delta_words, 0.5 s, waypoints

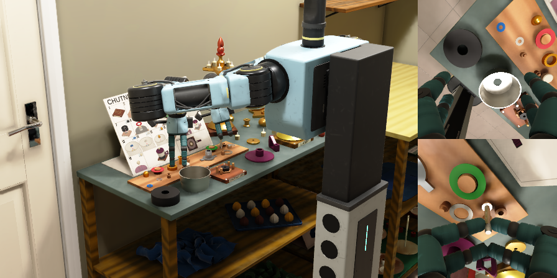R 60 841 2162, 25 97 2, -7 0 100, 4, tips 19 -9 109, 19 11 110, -19 7 109, -19 -7 109. L -104 759 1814, 0 100 0, -7 0 100, 101, tips 18 59 131, 19 -59 131, -19 -59 131, -19 59 131. Base. Camera 887, 0 36 93, 100 1 0

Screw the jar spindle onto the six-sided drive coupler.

R up 6 near 1 close 4t500504497i500493496m500495497r500505497 L right 0 open 1t500500500i500500500m500500500r500500500
